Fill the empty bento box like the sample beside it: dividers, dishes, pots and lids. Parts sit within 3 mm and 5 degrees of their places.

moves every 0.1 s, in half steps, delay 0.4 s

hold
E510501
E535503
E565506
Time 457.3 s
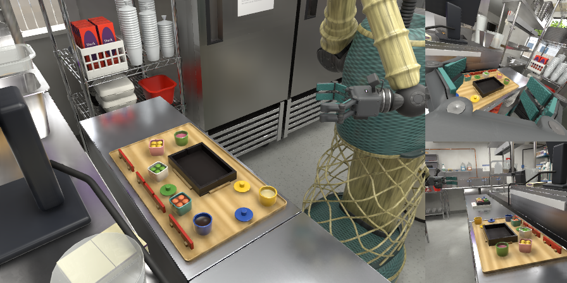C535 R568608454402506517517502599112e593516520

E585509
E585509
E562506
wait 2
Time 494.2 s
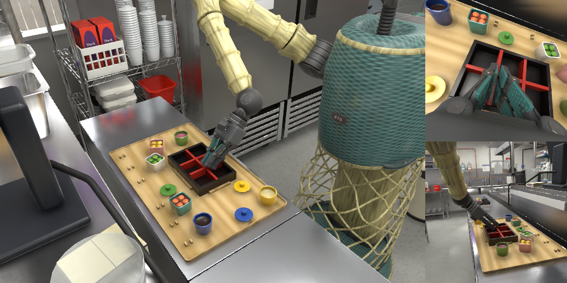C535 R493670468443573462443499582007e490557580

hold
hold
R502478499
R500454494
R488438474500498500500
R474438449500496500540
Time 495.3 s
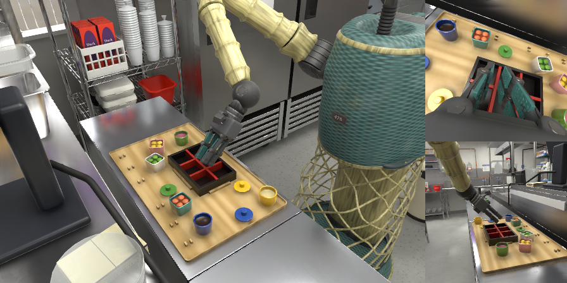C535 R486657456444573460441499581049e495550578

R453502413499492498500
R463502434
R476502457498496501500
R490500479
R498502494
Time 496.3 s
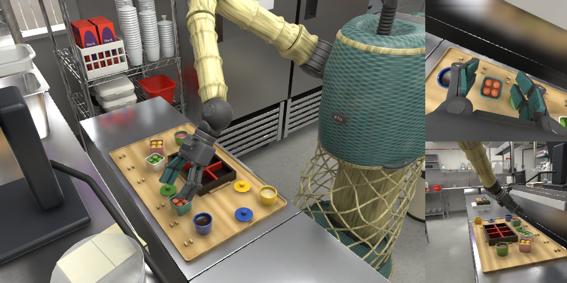C535 R470658427448573456435499576075e492554555

R498514501500500500492
R498528501
R498532501
R498530501
R500526500
R500522500
R500514500
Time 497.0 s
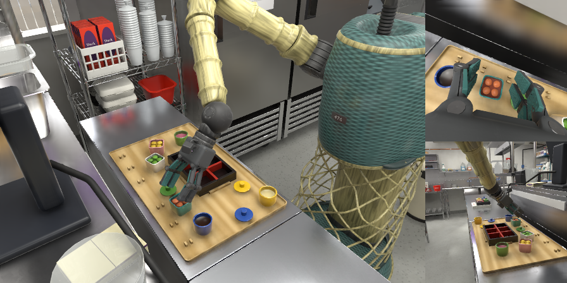C535 R470662428448573456435499576067e491556554

hold
hold
R500498500500500500481
R500500500
hold
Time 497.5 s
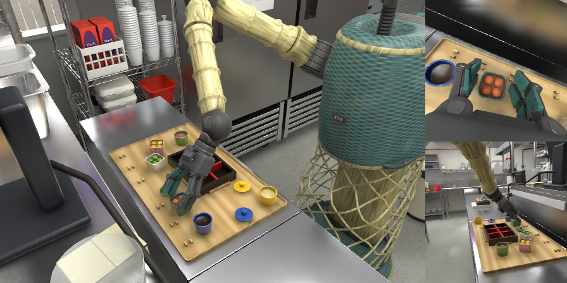C535 R470667428448573456435499576067e489559553

hold
R500502500500500500493
hold
R502502499500502500504
hold
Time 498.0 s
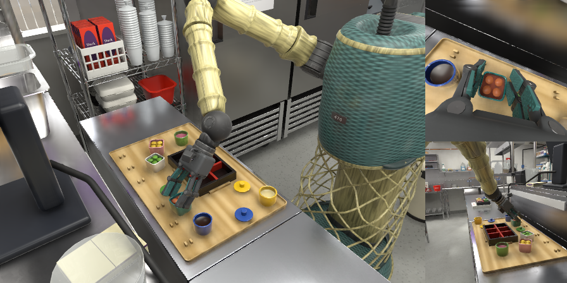C535 R470667428448573456435499576052e489559553

hold
hold
hold
hold
R500480500
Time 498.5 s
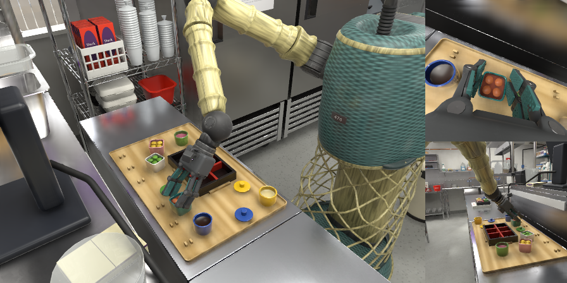C535 R470667428448573456435499576052e489559553

R501458504
R506438522
R510436545501502502500
R512458575500506500500
R515486596502508499500
R516500606502508499500
R516500603500510500500
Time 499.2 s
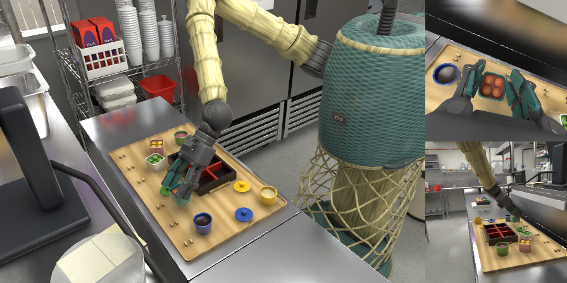C535 R471656432447573457436499577052e493553560

R517502589501508502500
R514504573503506500500
R508506552502506499500
R505508536
R503506519
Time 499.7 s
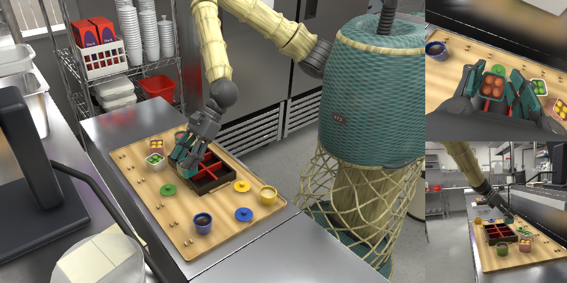C535 R475654460444573460442499581052e494551584

hold
R502502499
hold
hold
hold
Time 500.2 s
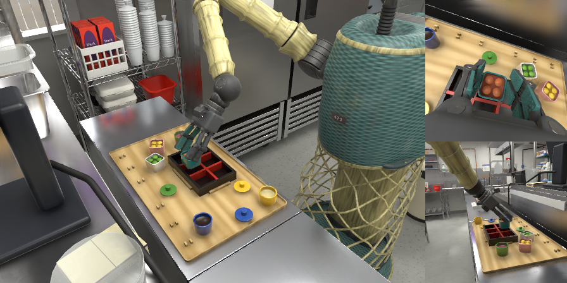C535 R476656467444573462443500582052e495553591

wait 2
R502506499
R503514497
R503520497500502503500
R502522499
R502526499500500500500
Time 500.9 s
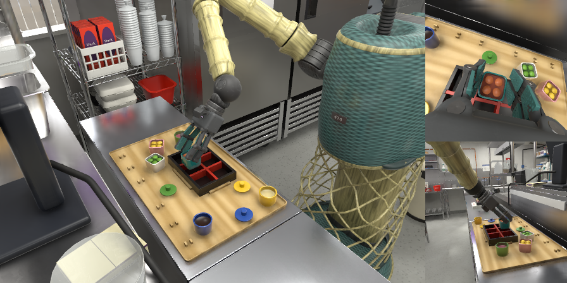C535 R476657467444573462444499583052e494553591

R501528502
R500524500
R500518500
hold
hold
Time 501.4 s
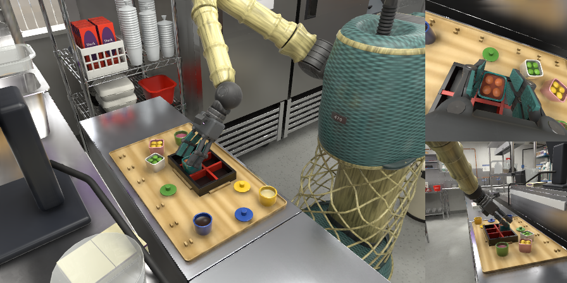C535 R477663467443573462444499583052e492556588

hold
R502502499500500500510
R502502499500500500506
hold
hold
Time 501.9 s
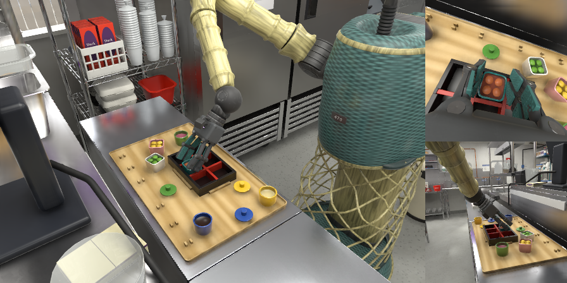C535 R477665467443573462444499583052e491558587

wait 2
R500480500
R497464503500502500500
R483458517500508500500
R465466536502516499517e519480531
R445480553502524499500
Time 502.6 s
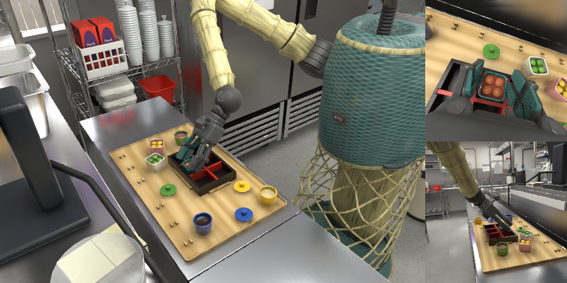C535 R477664467443573462444499583058e491557588

R433490564500530497500
R427496569500534497500
R429500570502534499500
R430500569502532499500
R433498566502532499500
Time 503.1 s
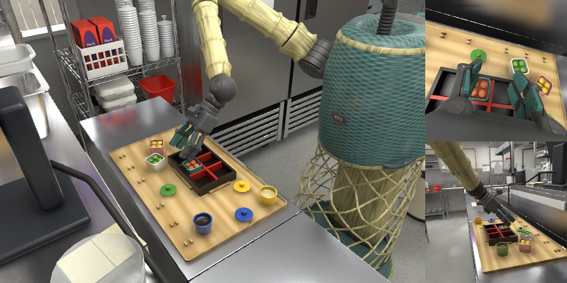C535 R468657476439574470456499590075e495554597

R442500558502528499500
R453500546502524499500
R467500532502516499500
R480498520501510502500
R491500508
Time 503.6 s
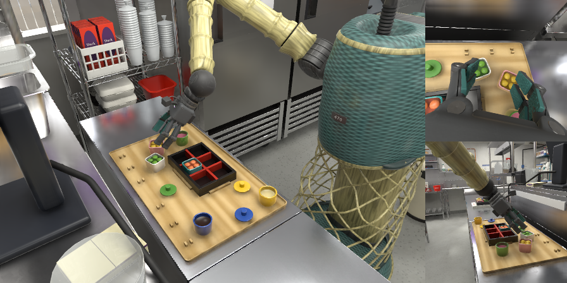C535 R449657494435575490484500599075e496557606

hold
hold
hold
hold
hold
